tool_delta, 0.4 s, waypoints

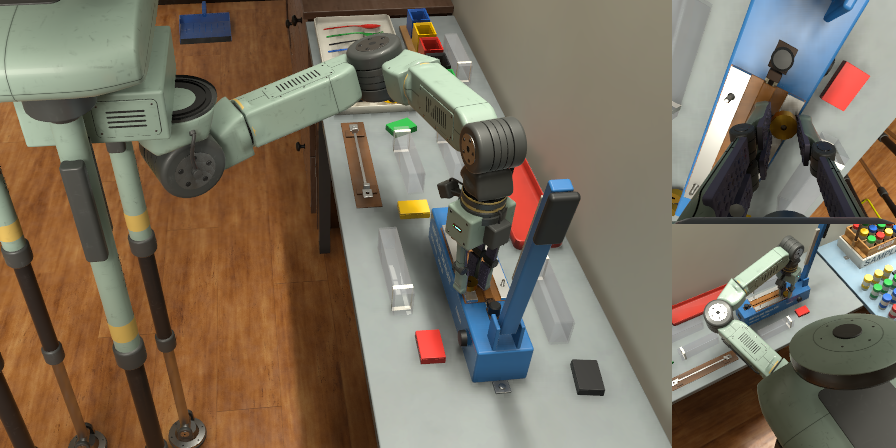R 211 820 822, 0 100 0, -84 0 -55, 23. Base. Camera 921, 0 66 76, 100 -1 0

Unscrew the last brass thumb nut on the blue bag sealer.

R500500500500500474491 B500500500
